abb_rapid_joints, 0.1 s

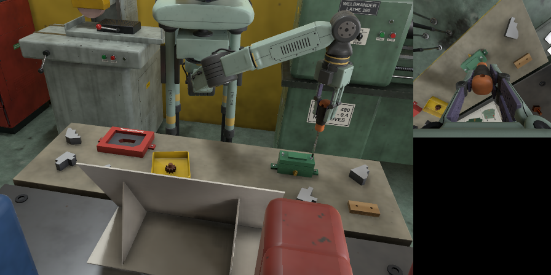R joints -4 118 -73 67 -69 115 -52, 629 362 1130, 0 0 -100, 75 67 0, 31. Torso joints 616. Base. Camera 1521 4 1594, -84 2 -54, 0 100 3
MoveAbsJ [-3.7,117.7,-72.8,66.8,-69.3,115.1,-52.5], vmax, fine, tool0;
g_MoveTo 31.0;
Set_torso [616.4];
Set_base [0.0,0.0,0.0];

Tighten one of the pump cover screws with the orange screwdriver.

MoveAbsJ [-4.0,117.5,-72.2,66.6,-69.8,115.6,-82.3], vmax, fine, tool0;
g_MoveTo 21.8;
Set_torso [614.9];
